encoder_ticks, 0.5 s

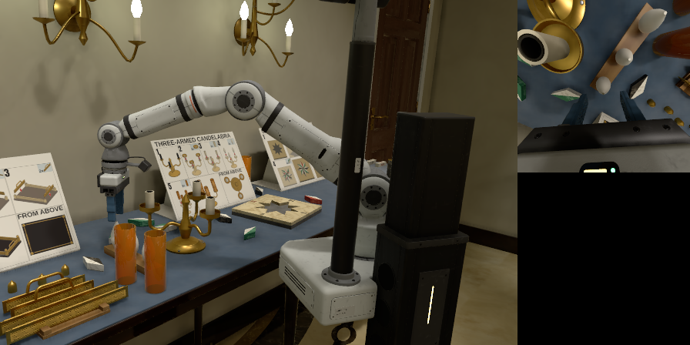R joints -64 52 62 0 66 -5, 361 625 904, 0 1 -100, -93 36 0, 56. Torso joints 449. Base. Camera -933 681 1333, 91 -34 -23, -34 -94 4
1317,2634,2751,2049,2802,1996,56,449,0,0,2048

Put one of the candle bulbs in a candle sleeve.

1316,2658,2770,2049,2758,1998,56,449,0,0,2048
